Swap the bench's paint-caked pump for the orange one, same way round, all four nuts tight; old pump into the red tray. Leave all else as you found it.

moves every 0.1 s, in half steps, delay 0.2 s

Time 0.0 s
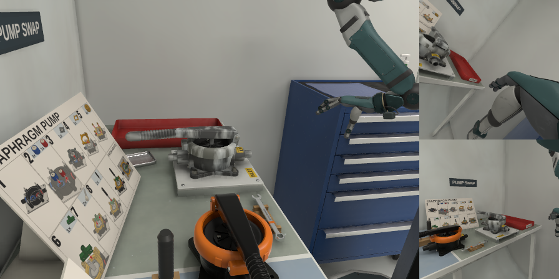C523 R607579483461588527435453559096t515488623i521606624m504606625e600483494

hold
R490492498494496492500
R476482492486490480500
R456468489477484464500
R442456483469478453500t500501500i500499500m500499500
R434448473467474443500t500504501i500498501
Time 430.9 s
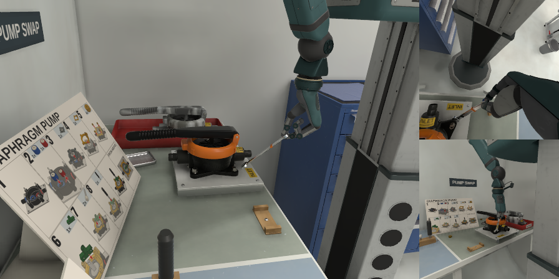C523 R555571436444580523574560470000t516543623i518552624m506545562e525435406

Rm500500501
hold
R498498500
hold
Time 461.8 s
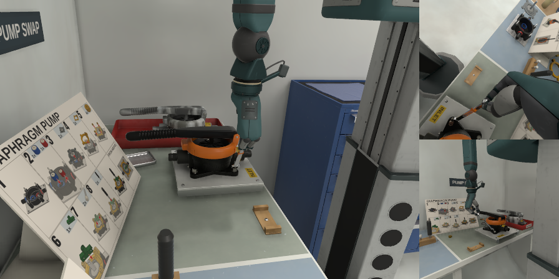C523 R527571415490580559512560421000t514543623i517552624m507545563e527423408

R598500594502392500500
R570500607502398498500
R539498577502430498500
R517500534500470500500
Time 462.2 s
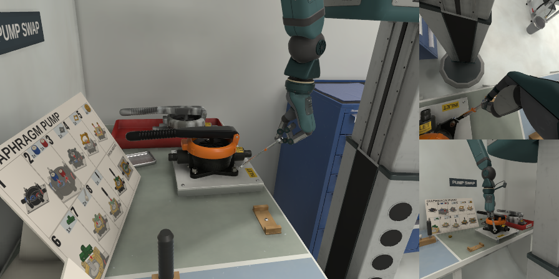C523 R550571429451580535565560453000t515543623i517552624m507545563e529430402

hold
hold
R498500500
hold
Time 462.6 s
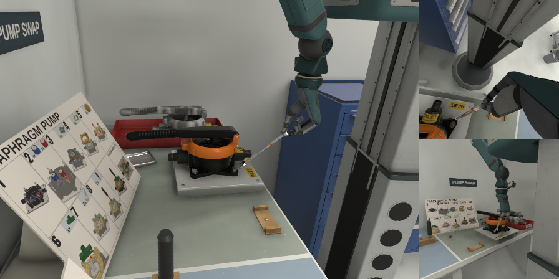C523 R555571438442580518576560476000t515543623i517552624m507545563e522437410

R490498500502500496500
R470496495508498488500
R454494497508498482500
R460504501
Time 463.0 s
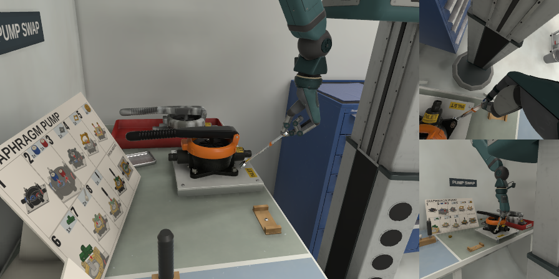C523 R555571438443580518577560476000t515543623i517552624m507545563e522436411

R478512498502504496500
R490510486502512500500
R487506462504530504500
R469510435506558508500
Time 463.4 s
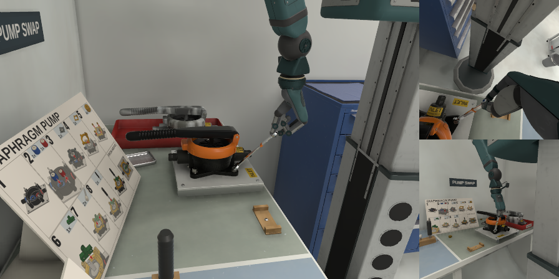C523 R548572438450584521581554479000t515543623i517552624m507545563e520430416

R445512419504584510500
R415510419502602510500
R395510436502610510500
R379506464500614508500
